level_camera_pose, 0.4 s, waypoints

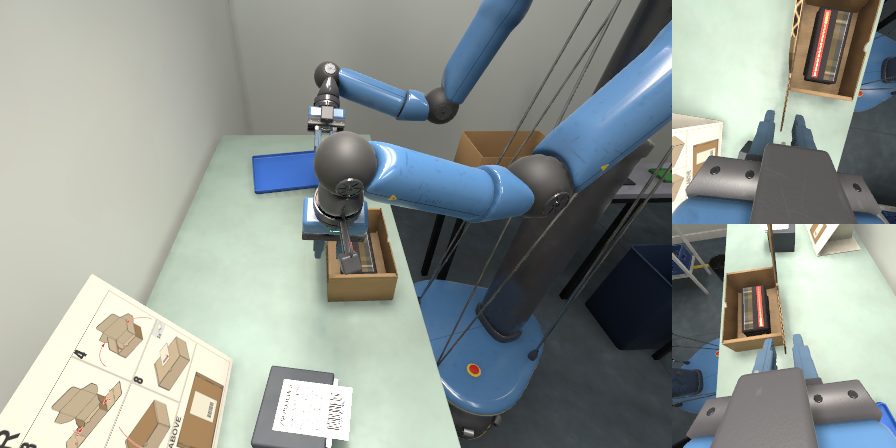R -21 430 768, -2 64 -77, -100 -8 -4, 26. L -4 417 415, -9 95 31, 100 8 4, 26. Base. Camera 635, 1 65 76, 100 -2 0
R495608442498564423400492496026 L499604354491595531600508504026 B500500500

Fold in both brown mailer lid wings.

R495611437502564424400499497000 L499610355498595531600501503000
